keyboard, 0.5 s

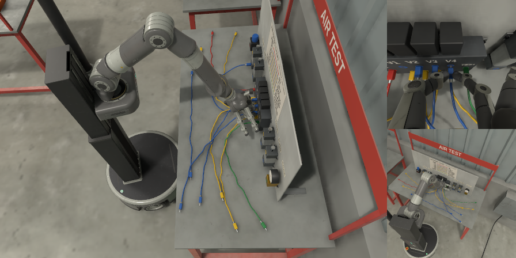R 200 1255 807, 65 76 -5, -8 0 -100, 6, tips 0 -18 174, 30 127 155, 0 12 177, -30 127 155. Base. Camera 1368, -7 87 49, 100 8 0

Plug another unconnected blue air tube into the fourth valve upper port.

> d11 x6
